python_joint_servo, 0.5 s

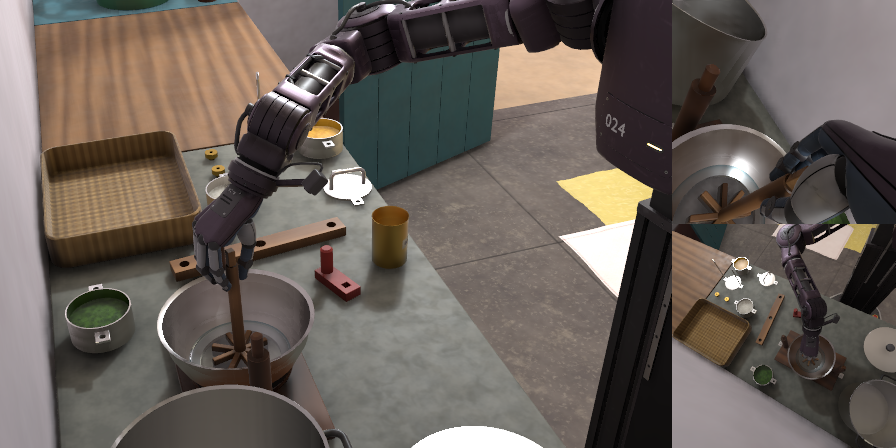R joints 59 54 -69 100 52 -55 34, 550 -204 169, 1 1 -100, 97 26 1, 13, tips 12 23 105, 18 50 106, 3 48 105, -10 42 102, -23 43 92. Torso joints 731. Base. Camera 779 591 782, -36 -76 -55, -90 44 -1
arm.servo_j([1.022, 0.948, -1.205, 1.743, 0.906, -0.965, 0.594])
arm.gripper.move(0.013)
arm.move_thumb(0.012, 0.023, 0.105)
arm.move_index(0.018, 0.050, 0.106)
arm.move_middle(0.003, 0.048, 0.105)
arm.move_ring(-0.010, 0.042, 0.102)
arm.move_little(-0.023, 0.043, 0.092)
torso.move(0.731)
base.move(0.000, 0.000, 0.000)

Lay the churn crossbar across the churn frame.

arm.servo_j([1.113, 0.974, -1.163, 1.797, 1.008, -1.071, 0.553])
arm.gripper.move(0.047)
arm.move_thumb(0.012, 0.009, 0.104)
arm.move_index(0.018, 0.070, 0.105)
arm.move_middle(0.003, 0.069, 0.105)
arm.move_ring(-0.010, 0.069, 0.102)
arm.move_little(-0.023, 0.070, 0.092)
